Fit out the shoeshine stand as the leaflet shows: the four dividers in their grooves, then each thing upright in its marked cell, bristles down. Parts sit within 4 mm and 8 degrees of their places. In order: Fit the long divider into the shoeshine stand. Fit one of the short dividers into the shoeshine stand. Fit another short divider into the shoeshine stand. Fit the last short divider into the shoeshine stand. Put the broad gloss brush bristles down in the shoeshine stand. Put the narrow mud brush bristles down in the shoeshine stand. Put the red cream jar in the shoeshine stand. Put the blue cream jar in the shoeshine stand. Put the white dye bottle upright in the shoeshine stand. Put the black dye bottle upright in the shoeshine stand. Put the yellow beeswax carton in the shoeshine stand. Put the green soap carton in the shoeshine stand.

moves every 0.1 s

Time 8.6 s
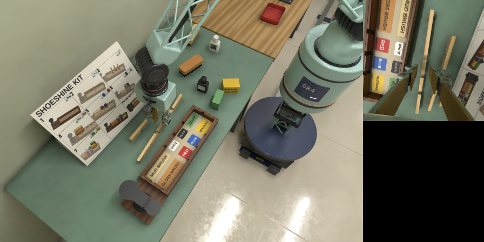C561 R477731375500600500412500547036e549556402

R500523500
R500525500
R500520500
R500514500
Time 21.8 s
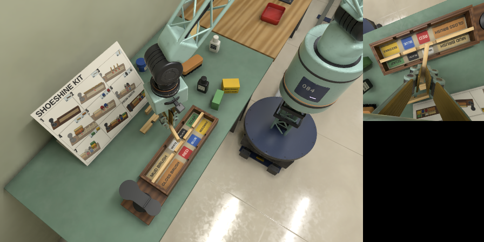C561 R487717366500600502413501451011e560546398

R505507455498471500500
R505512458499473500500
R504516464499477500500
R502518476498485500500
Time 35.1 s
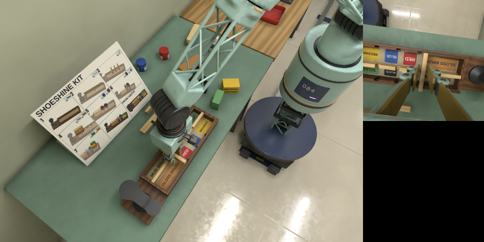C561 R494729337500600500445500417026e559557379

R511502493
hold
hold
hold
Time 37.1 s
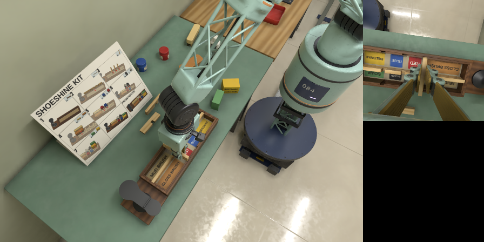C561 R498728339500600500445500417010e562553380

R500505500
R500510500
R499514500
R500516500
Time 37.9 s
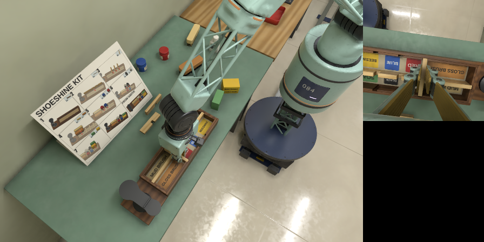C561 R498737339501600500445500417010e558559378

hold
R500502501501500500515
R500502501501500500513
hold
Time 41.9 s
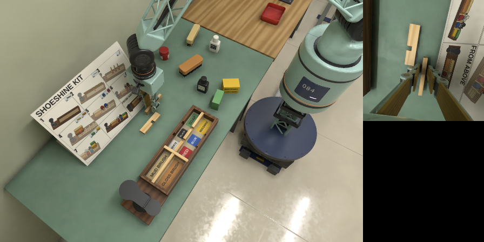C561 R465742401500600500416500554024e537565417

hold
hold
R500500500500500500476
hold
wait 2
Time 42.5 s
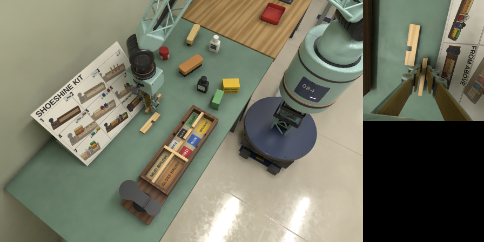C561 R465742401500600501416500554018e537565417

hold
hold
R500493500
R500481500
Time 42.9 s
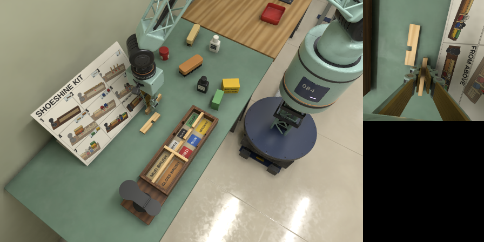C561 R465741401500600500416500554010e538564417

R505470497500496500500
R514466490500490500500
R523472484500483499500
R530482480501475499500
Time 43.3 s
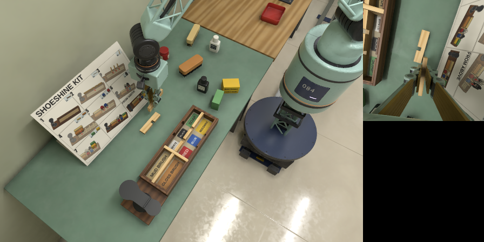C561 R471728397498600500409499541010e546554416

R532491479501470498500
R533494477500469498500
R532495478500469498500
R533497478500469498500
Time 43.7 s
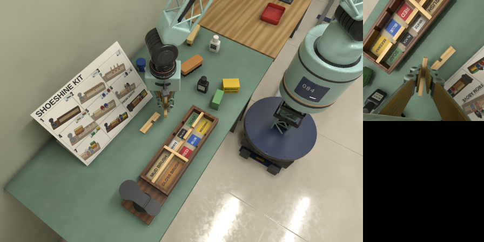C561 R485725388499600501400499496010e555547410

R533498477500469498500
R533499477500470499500
R533500477499470499500
R533501478499469498500
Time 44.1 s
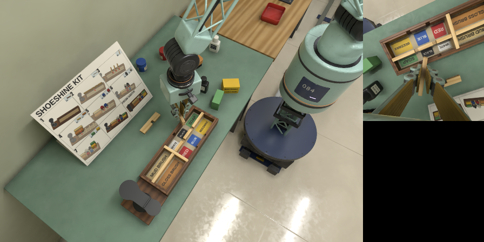C561 R500724378498600501413499451010e562542403

R532504478500470498500
R532506478500471498500
R527508482499478499500
R519510487499487499500
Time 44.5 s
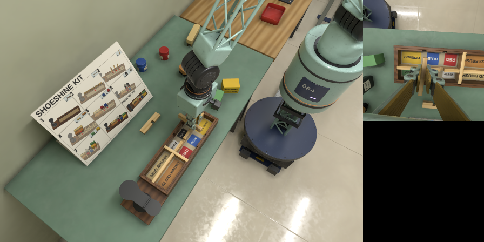C561 R512726370499600501438500421010e567540395

R511509493
R504505497499499499500
hold
hold
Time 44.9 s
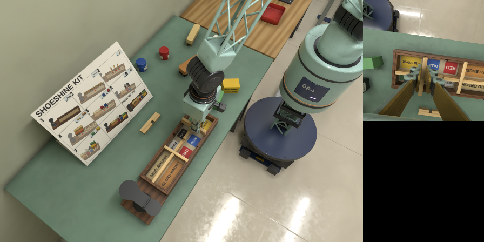C561 R516729367499600500445500417010e567541394

hold
R500504500
R500509500500499499500
R499515500
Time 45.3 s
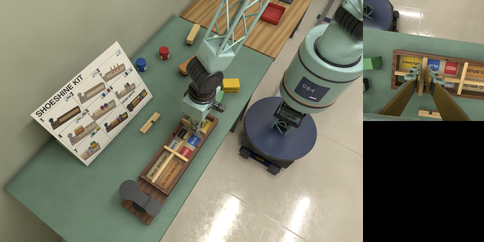C561 R516731367500600500445500416010e566542393

R500517500500500500500
R500517500
R500514500
R500508500
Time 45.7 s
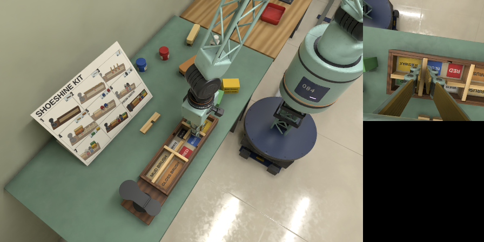C561 R516738367500600500445500416011e562547391

hold
R500502500
hold
R500502500500500500540
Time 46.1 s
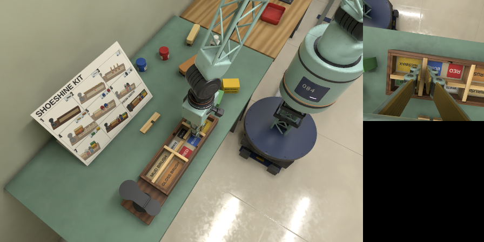C561 R516738367500600500445500416010e562547391

R500502500500500500540
R500502500500500500540
R500502500500500500540
R500500500500500500540
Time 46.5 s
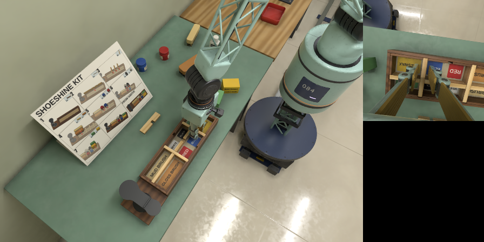C561 R516739367500600500445500416038e561548391

R500499500500500500540
R499499500500500500540
R500499500500500500540
R500500500500500500540
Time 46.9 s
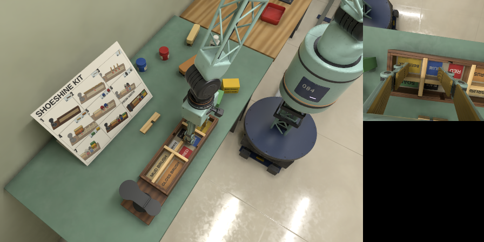C561 R516738367500600500445500416096e561548391

R500500500500500500535
hold
hold
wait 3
R500499500
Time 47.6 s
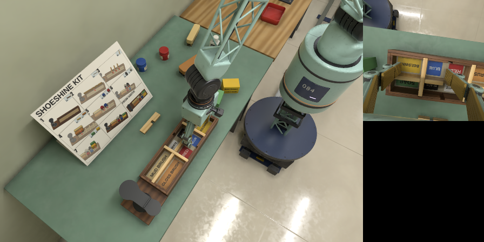C561 R516738367500600500445500416130e561548391

R500497500
R500487500
R497476501
R482472506499500498500
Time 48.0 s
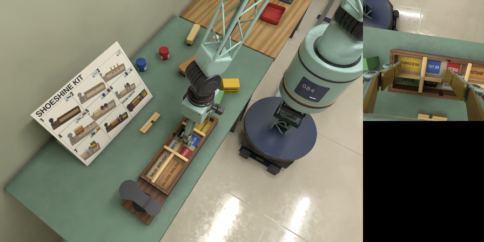C561 R516734367500600500445500416130e564544393

R463476512497500495500
R452484517495501492500
R449490518494501492500
R447496518494501492500
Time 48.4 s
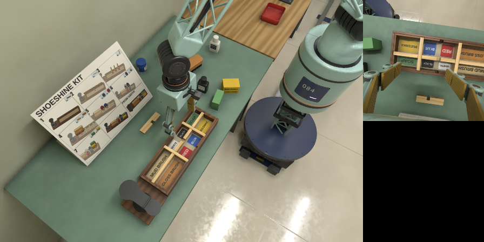C561 R500724372508600495444500417130e557546404

R446499518494501492500
R446501518494500493500
R448503518494500493500
R451506516495501494500
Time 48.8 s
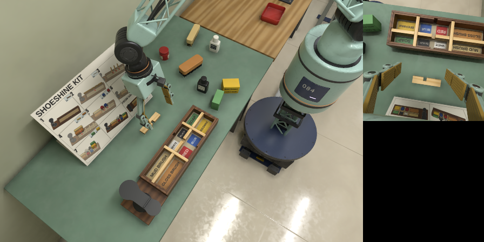C561 R474723381522597487444501417130e540562414

R457510514495501495500
R469512511496501497500
R479514508
R490509503
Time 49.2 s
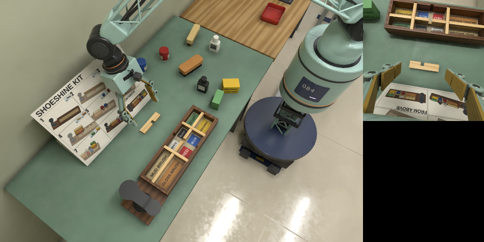C561 R460728385528594482444501417130e529577419

R497504501
hold
hold
R504514497
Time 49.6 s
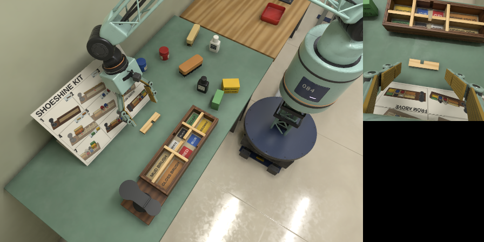C561 R459729386527594482443500418130e528577419

R507527494
R508531493
R507524495
R505516497
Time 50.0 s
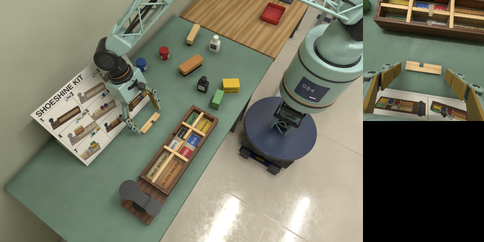C561 R462740383527594482444500417130e526582417

R503511498
R501505499
R500501500
hold
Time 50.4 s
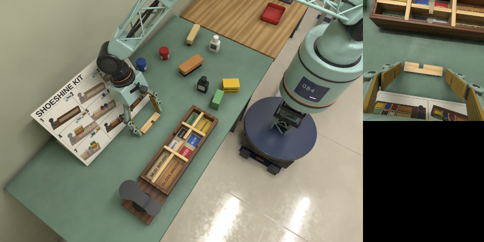C561 R463743383527595482443500418130e526583416

hold
R500500500500500500472
hold
hold
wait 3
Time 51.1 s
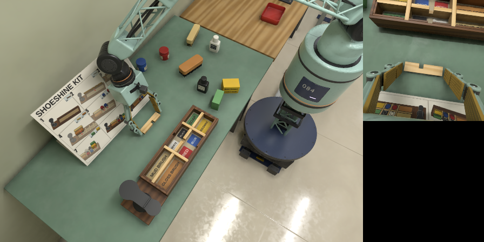C561 R463743383527595482443500418117e526583416

hold
hold
R500498500
R501488501501501500500
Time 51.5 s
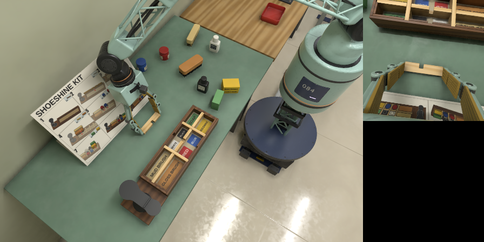C561 R463742383527595482443500418113e526583416

R503477503502502499500
R506475506507505497500
R508482509511508495500
R508489510514510494500
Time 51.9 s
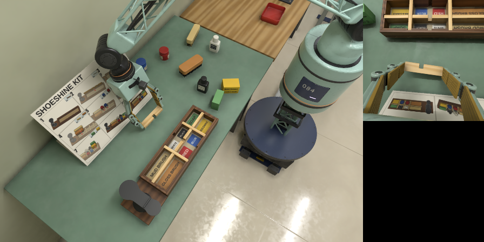C561 R465733385528595487437508423113e529577416

R509492511514510494500
R509494510514509495500
R509495510515509496500
R509496510515509496500
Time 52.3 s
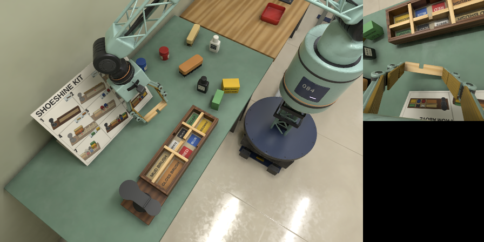C561 R470730391534594503426529439113e530577412

R510497511515509496500
R510497511516510497500
R510498511516509497500
R510499511516509498500
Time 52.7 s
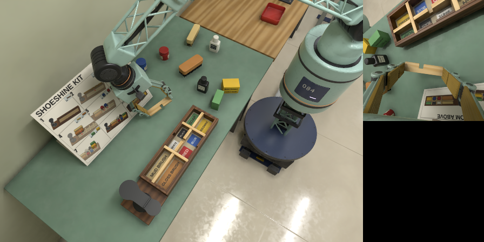C561 R474729395539591517419542459113e530579407

R510500511516509498500
R510499511516509498500
R509499511515508499500
R510500511516508499500
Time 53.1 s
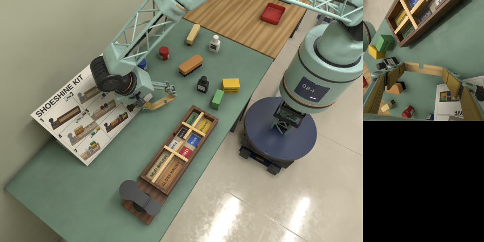C561 R477728400543586529416549478113e530582403

R510500511516508500500
R510501511516508500500
R510501511516508500500
R510502511516507501500
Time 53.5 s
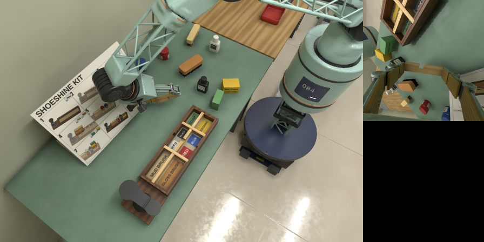C561 R482728405547577543414550504113e529587399

R510502511517507501500
R510502511517507501500
R509503511516507502500
R510503511516506502500
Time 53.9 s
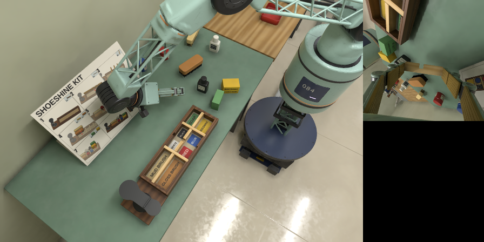C561 R487729410550567555414544525113e527593395

R510503511516506502500
R509504510517506503500
R509504510517505503500
R509505511516504503500
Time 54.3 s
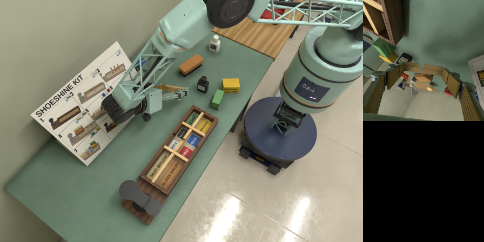C561 R491731415552556565415531542113e525600391

R509505511516504503500
R509506510516505504500
R509507509517504504500
R509509509517503504500
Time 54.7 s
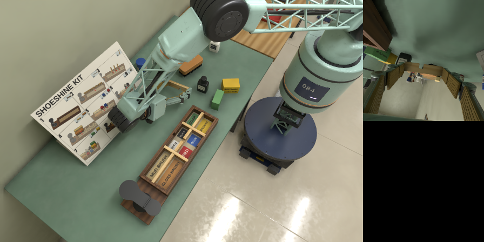C561 R494733419554545572416516552113e523609388

R508512509516503504500
R507516507513502503500
R505518506509501502500
R503516503
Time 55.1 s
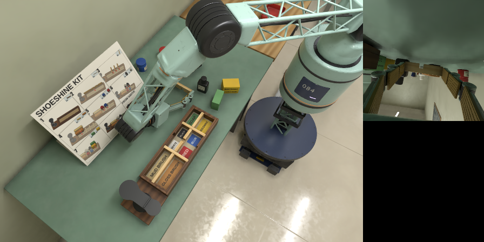C561 R497740422554533577418501557113e521621386

R501511501
R500507500499500501500
R499505500
hold
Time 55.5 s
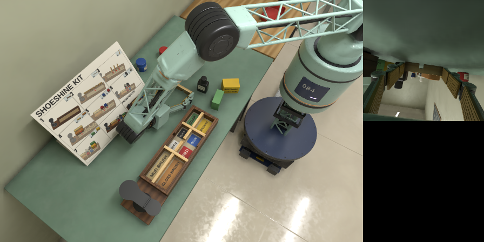C561 R497743422554532578418501557113e520624385

hold
R500502500500500501514
hold
hold
hold
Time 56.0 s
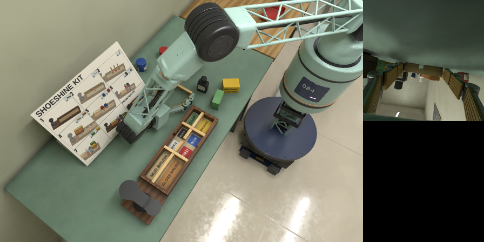C561 R497744422554532578418500557127e520625385

hold
hold
R500499500
R500494500
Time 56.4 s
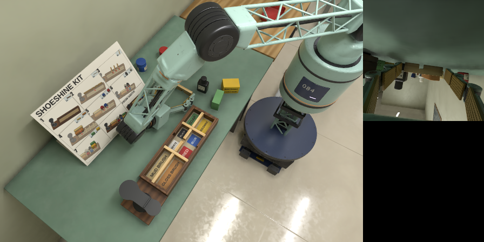C561 R497743422554533578418500557127e520624385

R500487500
R499477498
R498473497
R498481498
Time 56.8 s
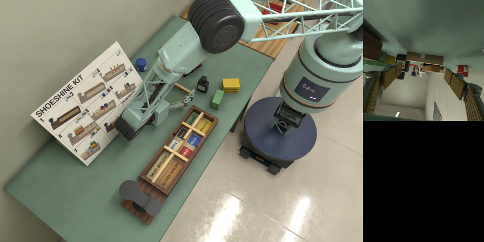C561 R497734422553533578418500557127e522617386

hold
hold
hold
R501488500500500500460
